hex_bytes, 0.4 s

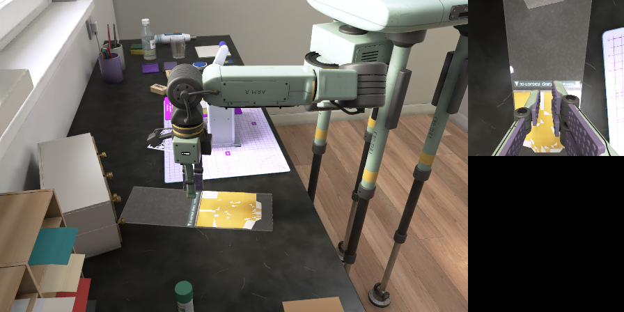R -93 542 673, -1 100 0, 6 0 100, 15. Camera 1507, 0 56 83, 100 0 0

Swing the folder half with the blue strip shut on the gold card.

7FA8098F680F7F17FF6CB
